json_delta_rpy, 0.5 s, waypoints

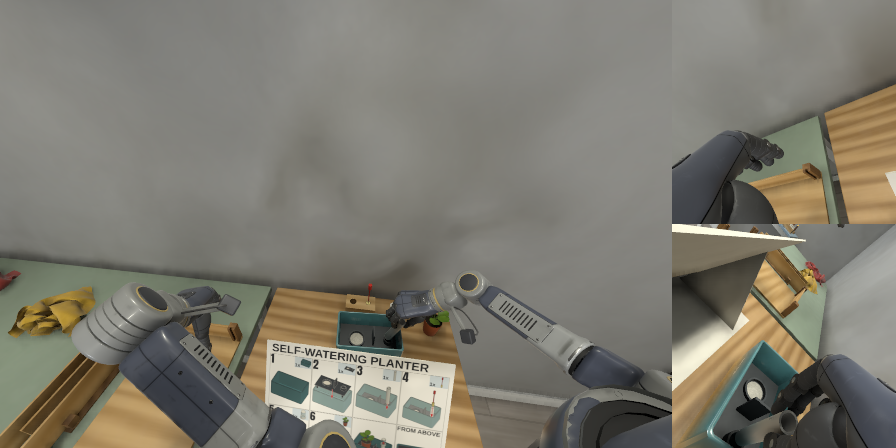R 459 -283 172, 18 9 -98, 27 95 14, 15, tips 16 30 126, 21 60 126, 4 59 126, -10 40 66, -21 39 59. L 440 169 350, 0 0 -100, -100 0 0, 96, tips 15 12 123, 21 -106 124, 4 -106 125, -13 -107 122, -28 -104 102. Base. Camera 118 -21 817, 79 -17 -59, -21 -98 0

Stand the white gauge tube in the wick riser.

{"right": {"position": {"x": -0.5, "y": -2.0, "z": -9.2}, "rotation": {"roll": -0.7, "pitch": 0.9, "yaw": 0.0}, "grip": 0.01, "thumb": {"thumb_x": -0.4, "thumb_y": 9.0, "thumb_z": -2.1}, "index": {"index_x": -0.5, "index_y": -6.2, "index_z": -1.9}, "middle": {"middle_x": 0.5, "middle_y": -4.4, "middle_z": -1.5}, "ring": {"ring_x": 0.2, "ring_y": 0.1, "ring_z": 0.4}, "little": {"little_x": 0.6, "little_y": 0.0, "little_z": 0.0}}, "left": {"position": {"x": 0.5, "y": 0.1, "z": -0.2}, "rotation": {"roll": -0.1, "pitch": 0.0, "yaw": 0.0}}, "base": {"forward": -0.2, "left": -0.2, "turn_left": 0.0}}
